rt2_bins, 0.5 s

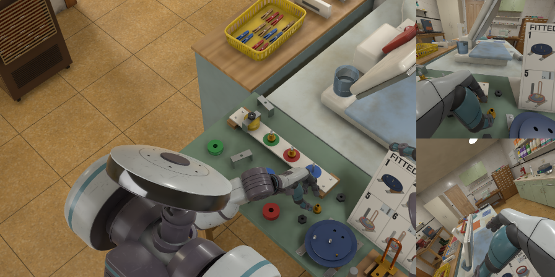R 618 -284 1386, 43 77 -47, 87 -50 -2, 119, tips 21 -14 152, 30 130 154, 6 130 155. L 589 -31 856, 16 -53 -83, -96 -29 0, 20, tips 21 -30 153, 22 -86 155, 9 -54 92. Camera -258 -520 2547, 39 44 -81, 68 -73 -6

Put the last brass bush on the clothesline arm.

0 128 128 128 128 128 128 0 128 128 128 128 128 128 128 128 128 132 118 113 128 128 128 233 128 123 128 130 136 128 128 128 128
